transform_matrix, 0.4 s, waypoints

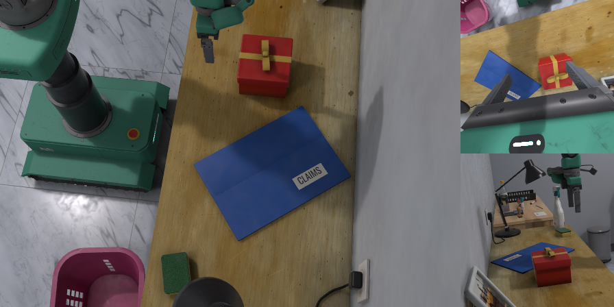R 556 -106 268, 0 0 -100, 0 100 0, 110. Camera 714 -804 1333, -7 36 -93, 99 12 -3
matrix: -1.000 0.000 0.000 0.556 0.000 1.000 0.000 -0.106 0.000 0.000 -1.000 0.268; gripper: 0.110

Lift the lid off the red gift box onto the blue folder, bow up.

matrix: -0.998 0.062 0.028 0.562 0.061 0.998 -0.026 -0.104 -0.029 -0.024 -0.999 0.264; gripper: 0.097
